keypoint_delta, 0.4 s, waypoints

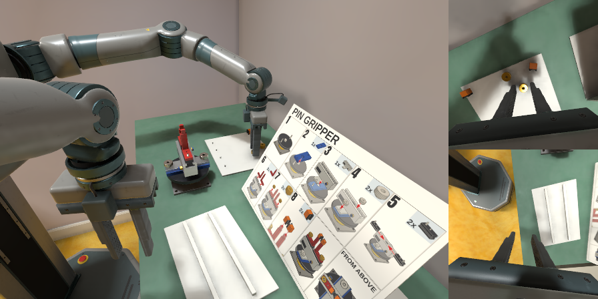R -174 371 258, 0 100 0, 100 0 8, 44. L 98 491 747, 0 100 0, 7 0 -100, 38. Base. Camera 519, -2 55 84, 100 3 0

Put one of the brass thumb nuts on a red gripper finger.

R500500500 L500507500497499538502499462 B500500500
